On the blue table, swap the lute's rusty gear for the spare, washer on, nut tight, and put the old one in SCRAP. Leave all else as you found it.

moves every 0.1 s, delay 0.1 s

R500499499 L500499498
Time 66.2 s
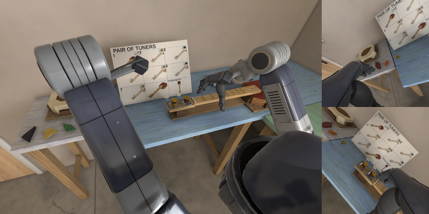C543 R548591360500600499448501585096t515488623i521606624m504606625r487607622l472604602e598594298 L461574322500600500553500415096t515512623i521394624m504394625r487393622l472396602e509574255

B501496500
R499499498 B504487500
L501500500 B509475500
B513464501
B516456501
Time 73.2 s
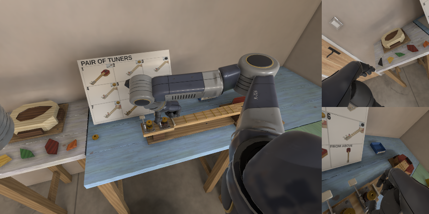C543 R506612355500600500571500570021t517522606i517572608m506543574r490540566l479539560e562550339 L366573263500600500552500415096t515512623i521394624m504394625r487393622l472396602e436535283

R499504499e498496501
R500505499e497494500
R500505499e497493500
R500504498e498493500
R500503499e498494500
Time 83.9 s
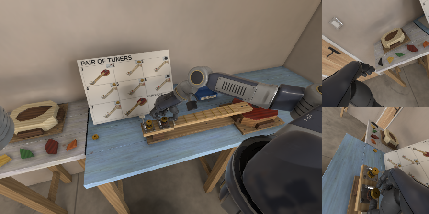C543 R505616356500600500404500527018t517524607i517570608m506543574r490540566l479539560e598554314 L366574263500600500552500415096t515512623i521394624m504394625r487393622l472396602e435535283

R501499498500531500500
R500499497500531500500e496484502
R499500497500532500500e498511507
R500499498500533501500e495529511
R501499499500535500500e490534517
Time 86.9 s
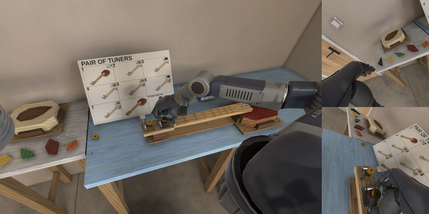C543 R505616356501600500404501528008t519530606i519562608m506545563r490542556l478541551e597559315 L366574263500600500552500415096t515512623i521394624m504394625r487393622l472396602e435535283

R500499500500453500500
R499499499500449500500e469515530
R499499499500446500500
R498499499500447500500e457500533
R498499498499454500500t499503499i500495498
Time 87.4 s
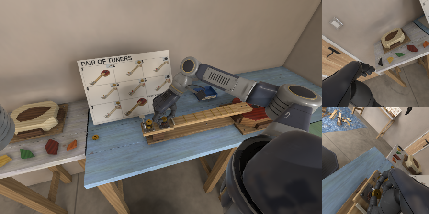C543 R504616356500600501422500438008t519531606i519562608m506545563r490542556l478541551e581566330 L366574263500600500552500415096t515512623i521394624m504394625r487393622l472396602e435535283

R498499498499467499500t500501500i500499500
R498499498500483499500t500499500i500501500
R498499498500501500500t499497500i500502500e498499501
R499499498500518500500t498496500i500503500e514501492
R500500499500535500500t498495500i500507500m500500502r500499501l500499501e528502483
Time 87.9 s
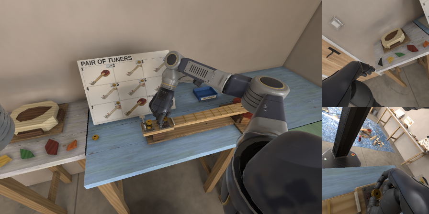C543 R504616356500600500445500416012t520528607i518564608m506545563r490542556l478541551e576566333 L366574263500600500552500415096t515512623i521394624m504394625r487393622l472396602e435536283

R501499500500547500500t498495500i499506500m500499506r500499504l500499504
R502498500500552500500t499497499i499504499l500499503e538500470
R501498499500553501500t499500499i499501499m500500506r500499507l501499506e535492469
R501499499500550501500m500500505e529482472
R501499499500547501500m500500505r500499504l501499504e520466478
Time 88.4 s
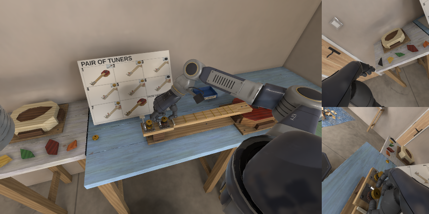C543 R504616356501600500400501492019t517523606i517570608m506544570r490541563l479539557e595562317 L366574263500600500552500415096t515512623i521394624m504394625r487393622l472396602e435535283

R500499499501540501500r500500502
R500499498501533501500l500500501e501461492
R501499498500531500500
R501499497499530500500e495482501
R500499497500530501500e499513505
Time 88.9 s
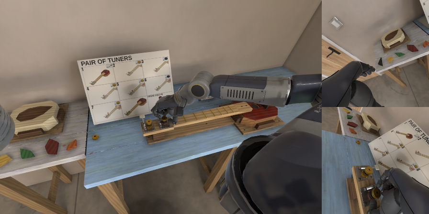C543 R505616356501600500419501558018t517524606i517570607m506544574r490540566l479539560e596543313 L366574263500600500552500415096t515512623i521394624m504394625r487393622l472396602e435535283

R500499499500532501500e499531510
R500499500500534500500e492535517
R500500499500539499500
R500500498500545500500t500501500i500499500
R500499498500549500500t500505500i500495500e454506538
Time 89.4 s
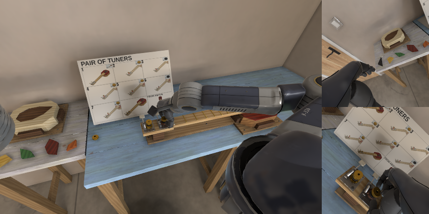C543 R505616356499600500473500596018t517524606i517570607m506544574r490540566l479539560e589557324 L366574263500600500552500415096t515512623i521394624m504394625r487393622l472396602e435535283

R500499498500553499500e446506540
R500500498499551499500i500501500e444493532
R500501497499546499500t501502500i500502500e449474523
R500499497499535498500e460472514
R500497498500522499500t501502500e474479507
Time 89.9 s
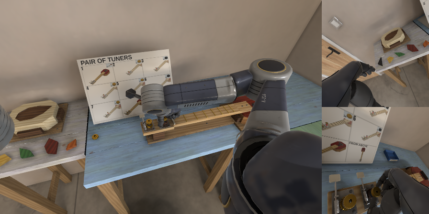C543 R505616355499600501560500580012t517529606i517569608m506544574r490540566l479539560e564550338 L366574263500600500552500415096t515512623i521394624m504394625r487393622l472396602e436535283

R501499498500507499500t500502500e488482501
R501500499499494499500t500503500
R501500499499479500500
R501499500500465500500e533503488
R501499500501455500500t499498499i500498499e545509481
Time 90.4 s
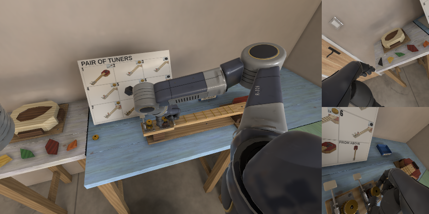C543 R505616355500600500552500586010t518532606i517569608m506544574r490540566l479539560e569545335 L366574263500600500552500415096t515512623i521394624m504394625r487393622l472396602e436535283

R501499500500449501500t500500499i501495499m500500498r500500498l500500498
R500498500500449501500t500504498i501493498m500500497r500500497e551499465
R499498500501452501500m500500497l501500497
R499499499501456500500t501505499i501494498m500500497r500500497e532495469
R499499499501462501500i501494498m500500497r500500497l501501497
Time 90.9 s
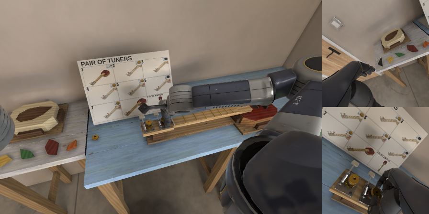C543 R505616356501600499463501593008t518532605i517566607m507544571r491540563l479539557e592545318 L366574263500600500552500415096t515512623i521394624m504394625r487393622l472396602e435536283

R498499499500467501500t500505498m500500497
R498499499500469501500m500500497r499500497l500500498
R499499500501469500500i501493498m500500497l500500498
R499498500501469500500t501506498m500500497r500501497l500500498e507528499
R499498500501469500500e504547503
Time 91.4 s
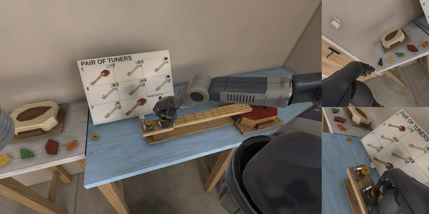C543 R505616356501600500415501553008t518531606i517565608m507544566r490540559l479540553e598550313 L366574263500600500552500415096t515512623i521394624m504394625r487393622l472396602e435535283

R499499499501466500500m500500497r500501498l500501498
R499500499500460500500
R498500498500454499500t500506497i501496497m500501498r499501499
R498500498501449499500t500505498i501496498l500501499e471514529
R498500497500447500500r500502499
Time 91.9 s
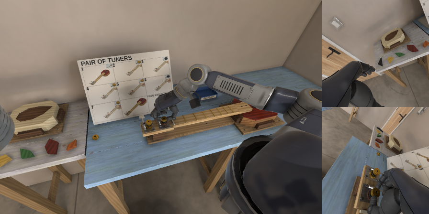C543 R504616356500600500402500480008t518531606i517565608m507545563r490542556l478541551e590567322 L366574263500600500552500415096t515512623i521394624m504394625r487393622l472396602e435535283

R498500497500447499500t500506498i501495498e458502533
R499500496500451499500t500505498i501496498r500501500e459494529
R499499497500463499500t500502499i500499499r500499500
R500499497501476499500t500499500i500501500
R500499498501488499500t500498500i500502500
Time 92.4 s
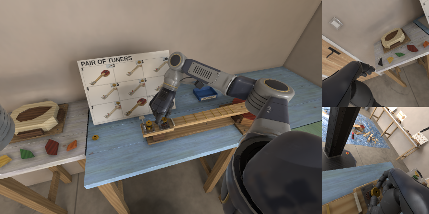C543 R504616356499600500449499414009t518531606i518566607m507545562r490542556l478542550e573567334 L366574263500600500552500415096t515512623i521394624m504394625r487393622l472396602e435535283

Rt500497500i500504500
Rt499496501i499504500
Rt499497500i499502500
R501500499500501499500t499497500m500499504r500499502l500499501
R501500499500508499500m500499506r500498506l501498505
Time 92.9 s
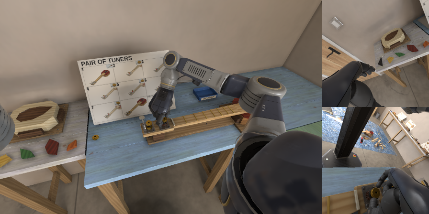C543 R504616356499600500455500411016t518526606i517570607m507545562r490542556l478542550e572567335 L366574263500600500552500415096t515512623i521394624m504394625r487393622l472396602e435535283

R500500499500517500500m500500507r500499505l500499504e513501493
R500499499501531500500t500499500m500500506l501499506
R501499499501544500500m500500505r500501504e536504476
R502499499500551501500m500499504l501499504e540501470
R502499500500553501500r500500502l500500502
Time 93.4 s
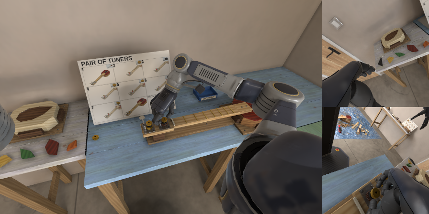C543 R504616356501600500414501448018t517524606i517570607m507544572r490541563l479539558e588567324 L366574263500600500552500415096t515512623i521394624m504394625r487393622l472396602e435535283

R501499499500551501500r500500502e529488472
R500498499500548501500e523471477
R500498499501543501500r500499501e513461484
R500499498501536500500r500499501
R501499498500533500500
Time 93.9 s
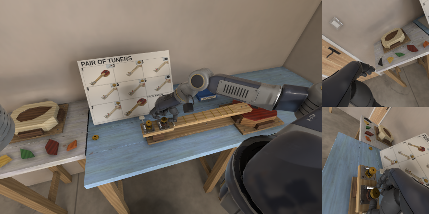C543 R504616356501600500406500535017t517524606i517570607m507543574r490540566l479539559e598552314 L366574263500600500552500415096t515512623i521394624m504394625r487393622l472396602e435535283

R501500498500532501500e497483500
R500500497500532501500e497510505
R500499498500534500500e497531511
R500499499500536500500e489537518
R500499499500541500500
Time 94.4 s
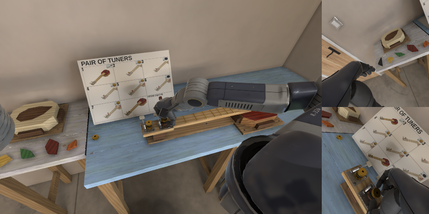C543 R505616356500600500446500584017t517524606i517570607m507543574r490540566l479539559e595558317 L366574263500600500552500415096t515512623i521394624m504394625r487393622l472396602e435535283

R500500499500546500500t500502500i500498500
R500500498500550500500t500505500i500495500e453505539
R500500498499553499500
R500499498499550499500i500495500e446493533
R500499497499545498500t500499500i500498500e451472523
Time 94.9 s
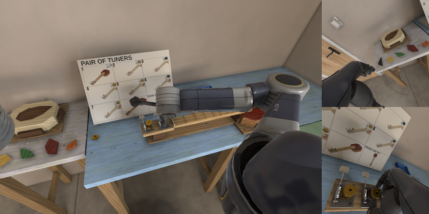C543 R505616355498600500533501594011t517528606i517566608m507543574r490540566l479539559e572560335 L366574263500600500552500415096t515512623i521394624m504394625r487393622l472396602e435535283

R500499497500534498500t500499499i500498499r500500499e463471514 Le501501501
R499498498500521499500t501503498i501497498m500500497r500500497l500500498e476480507
R501499498499505500500t500505498i501494497l501500497
R501500498499492500500t500503499i501496498m500500497r500500497
R501499499500478500500t500505499i501493498m500500497r500500497l501501498e516491493
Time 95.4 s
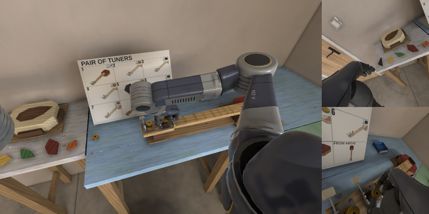C543 R505616355499600500567500574009t518529605i518564607m507543571r490540563l479539557e564551338 L366574263500600500552500415096t515512623i521394624m504394625r487393622l472396602e436535283

R501499500501464500500t500504499i501494498m500500497r500500497l500500498
R501499500501454500500t500503499i501495498m500500497r500500497l500500498e540490478
R500500500500449500500t500504499i501494498m500500497r500500497l500500498
R500499501500449500500t499504498m500500497l500501498e548495465
R500499500501452500500t499505498i501493497m500500497r500501498l500501498
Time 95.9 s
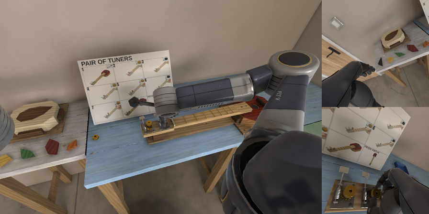C543 R505616355500600499496501600009t518529606i518564608m507543567r491540559l479540554e585546325 L366574263500600500552500415096t515512623i521394624m504394625r487393622l472396602e435535283

R500500500501457500500l500501498e531495470
R500500500500463501500m500501498r499501498
R500499500500467501500r499501499l500501499
R500499500500469501500
R500499501501470500500
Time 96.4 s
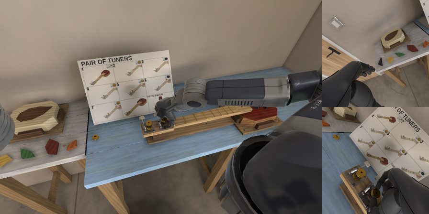C543 R505616356501600500429501571009t518530606i518564608m507544563r490541557l478541551e596544314 L366574263500600500552500415096t515512623i521394624m504394625r487393622l472396602e435535283

R499499501501470500500m500501499r500502499e508530499
R499499501500470501500e506550502
R499499501500467501500e497561507
R499499500500459500500e487554514
R499500499499452499500
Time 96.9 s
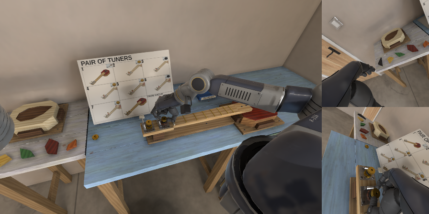C543 R504616356500600501401500516010t518530606i518564608m507545562r490543556l478542551e596568316 L366574263500600500552500415096t515512623i521394624m504394625r487393622l472396602e435535283

R499500498499448499500
R499500498500447500500e464503532
R499500497500448500500e461491532
R499500497500452499500t499503499i501495498e460488529
R499500497500464499500t500501500i500498500
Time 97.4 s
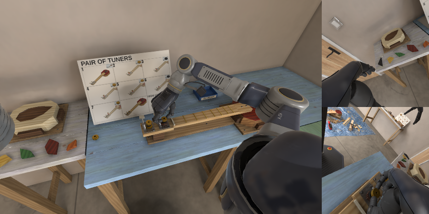C543 R504616356499600501431500427010t518530606i518564608m507545562r490543556l478542551e577568332 L366574263500600500552500415096t515512623i521394624m504394625r487393622l472396602e435535283

R499500497500480499500t500499500i500501500
R500500498500498499500t500498500i500503500
R500500498500515499500t499496501i499504500e511500494
R500500499500532500500t499495501i499505500m500500501
R501499500500545500500t499495501m500499505r500499502l500500503e535504476
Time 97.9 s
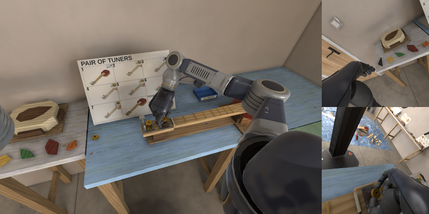C543 R504616356500600501438501422015t518526607i517567608m507545562r490543556l478542551e579568331 L366574263500600500552500415096t515512623i521394624m504394625r487393622l472396602e435535283

R502498500500551500500t499498499m500499506r500498506l501498505
R502498499500553501500m500500506r500499504l500499503e536495469
R501499499500551501500m500500506r500497504l501498505
R501499499500548501500m500499505r500498504e524473476
R500499499500543501500m500499504
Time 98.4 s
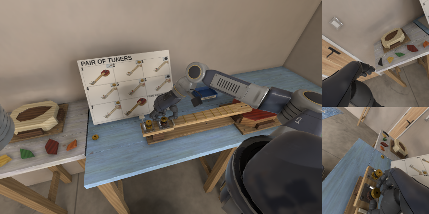C543 R504616356501600500400501507019t517523606i517570608m507544571r490540562l479539557e597562315 L366574263500600500552500415096t515512623i521394624m504394625r487393622l472396602e435535283

R500499498500537500500l500500502e504464493
R500499498500533500500r500501501l500500501
R501499497500533501500r500501501e497492501
R500500497500534501500r500501501e499521505
R501499499500536500500e492537513 Le500501500
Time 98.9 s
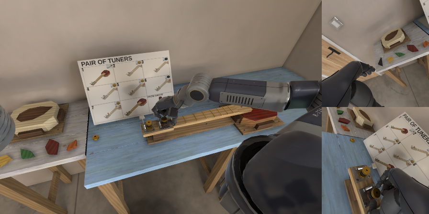C543 R505616356500600500428500569018t517523606i517570608m507543574r490540565l479539560e598555314 L366574263500600500552500415096t515512623i521394624m504394625r487393622l472396602e435536283

R501499500500540500500r500500501e482547520
R500499499500547500500e467537531
R500500498500552499500t501505500i501495500
R500500498500554499500e446504541
R500500497499552499500i500495500e444482537
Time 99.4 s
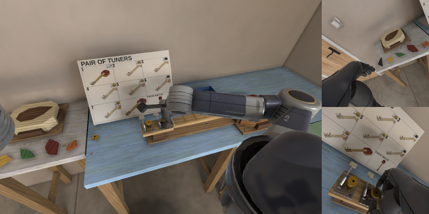C543 R505616355499600500506500600015t517526606i517567608m507543574r490540566l479539560e580570330 L366574263500600500552500415096t515512623i521394624m504394625r487393622l472396602e435535283

R500500497499548499500t500502500i500499500e449466530
R500499497500539498500e459468520
R500498498500526499500t500502500e471477510
R500499498499512500500t500503500e487481504
R500499498499498500500t500501500e498481499
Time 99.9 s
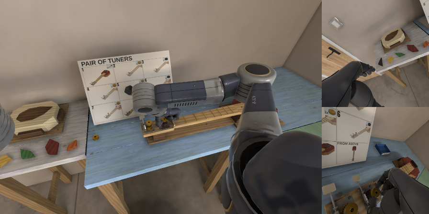C543 R505615355500600501569500572010t518529606i517566608m507543574r490540566l479539560e563555339 L366574263500600500552500415096t515512623i521394624m504394625r487393622l472396602e436535283

R501499500500483499500t500500499i501496498m500500499r500500499l500500499e508472494
R501499500500469500500t500502498i501493497m500500497r500500497l500500497e522477488
R500498500500458500500t500504498i501493497l501500497
R500499499500450500500t500505498m500500497r500500497
R500499499501448501500m500500497r500500497l501501497
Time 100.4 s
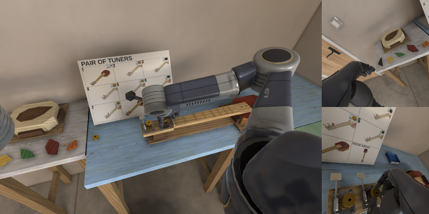C543 R505616355500600499524500597009t518530606i518564607m507543571r490540563l479539557e578546331 L366574263500600500552500415096t515512623i521394624m504394625r487393622l472396602e435535283

R500499499501451501500t500506498i501493498m500500497r500500497
R499499499500455500500m500500497r500500497l500500498e535496468
R499499499500460500500m500500497r500500497l500500498
R499499499501466501500m500500497l500500498
R499499499501469501500
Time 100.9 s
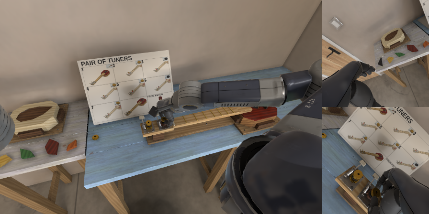C543 R505616356501600499442501581008t517531606i518564608m507543567r490540559l479540553e595544315 L366574263500600500552500415096t515512623i521394624m504394625r487393622l472396602e435535283

R499499500500469501500t501506498i501493497m500501497r500501498l500501499
R499499500500469500500t501505498i501494497l500501499
R499499500501469500500e505542502
R498498500501468500500m500501499r499501499l500501499e500559506
R498499499501461500500i501493497e489558512
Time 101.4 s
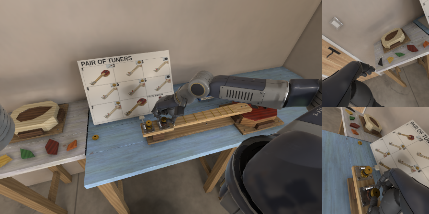C543 R505616356500600500406500535009t518530606i518564608m507544563r491541557l479541552e598561314 L366574263500600500552500415096t515512623i521394624m504394625r487393622l472396602e435536283

R498499498500454500500t500506498r499502499
R498499498500449500500
R498499498500446499500e464504533
R499500497500447499500
R499500497501449499500t500505498i501494497e460488530
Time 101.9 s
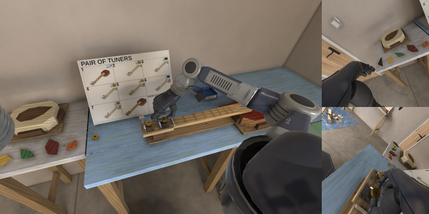C543 R504616356500600500416500446009t518530606i518564608m507545563r490542556l478542551e582571328 L366574263500600500552500415096t515512623i521394624m504394625r487393622l472396602e435535283

R499499497501460499500t500502499i500498499
R500499497500474499500t500499500i500501500
R500499498500486499500t500498500i500502500
Rt500497501i500503500
Rt499496501i499504500
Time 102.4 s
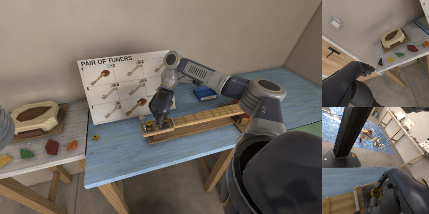C543 R504616355499600500455499411012t518528606i518565608m507545563r490543556l478542551e572568335 L366574263500600500552500415096t515512623i521394624m504394625r487393622l472396602e435535283

Rt498495500i499505500m500499504r500500503l500499503
Rt499497499m500498507r500499504
Rm500498507r500498507l501498506
R501500499500506500500m500500506e503498499
R501500499500515500500m500500505r500500503l500500503
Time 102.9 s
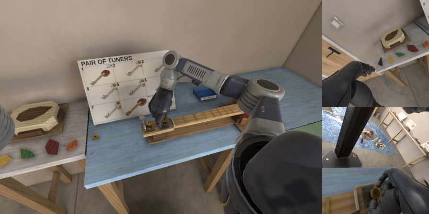C543 R504616355500600500454500411018t517524606i517571608m507543570r490541562l478540556e573568334 L366574263500600500552500415096t515512623i521394624m504394625r487393622l472396602e435535283

R501499499500528500500r500500502l500500502
R501499499500542500500r500500502e534504478
R502499500500550500500
R501498500500553501500r500500502l501500501e537498469
R501498500501551501500
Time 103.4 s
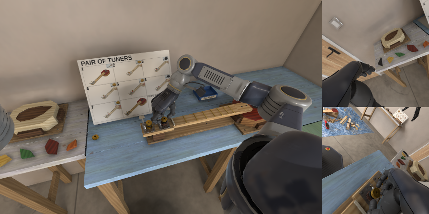C543 R504616356501600500407501463018t517524606i517571608m507543574r490541565l478539559e590568322 L366574263500600500552500415096t515512623i521394624m504394625r487393622l472396602e435535283

R501499499501549501500e525478475
R500499498500544501500i500499499e516465483
R501499498500538500500
R501499498500534500500
R500500498500533501500e498485500
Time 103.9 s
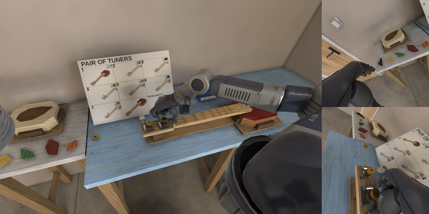C543 R505616356501600500411501545018t517524606i517570607m507543574r490541566l479539559e598553313 L366574263500600500552500415096t515512623i521394624m504394625r487393622l472396602e435535283

R500500497500534501500e496512505
R500499498500535500500e494533511 Le500500500
R500498500500538500500e485546518
R500499499500545500500e471542528
R501500498500551500500t500505500i500496500
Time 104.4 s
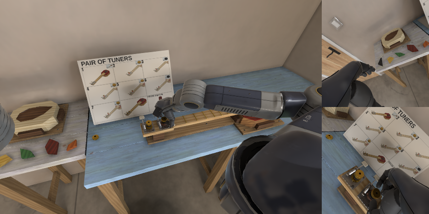C543 R505616356499600500460500592018t517524606i517570607m507543574r490541566l479539559e592568320 L366574263500600500552500415096t515512623i521394624m504394625r487393622l472396602e435535283

R500500498500554499500e449509541
R500500498499554499500i500496500e444487540
R500500497499549499500i500496500e448469532
R500499497499542498500t500501500i500496500e456467523
R500498498499530499500t500498500i500499500e469474513 Le500499500
